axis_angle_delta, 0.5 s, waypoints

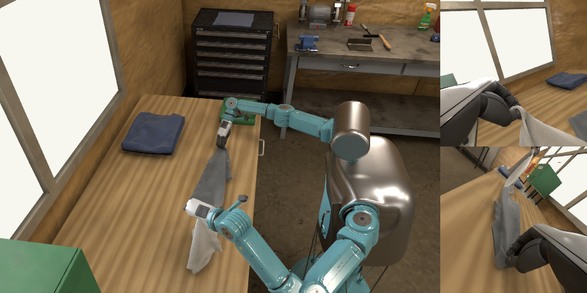R 630 -406 849, 4 9 -100, 38 92 10, 0, tips 16 43 123, 21 56 125, 4 56 125. L 621 266 1128, 21 -54 -82, -94 11 -31, 0, tips 17 -41 124, 22 -54 125, 5 -52 123. Base. Camera 447 947 1979, 11 -76 -64, -99 -15 1

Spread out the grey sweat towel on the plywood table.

right position: 0.0 0.0 0.0; rotation: 0.50 -0.41 -0.76 0.1; gripper: 0.2; thumb: 0.0 -0.7 0.1; index: 0.0 0.3 0.0; middle: 0.0 0.3 0.1
left position: 0.0 0.0 0.0; thumb: 0.4 -3.5 -2.0; index: -0.3 2.4 -1.3; middle: 0.0 0.8 -0.5
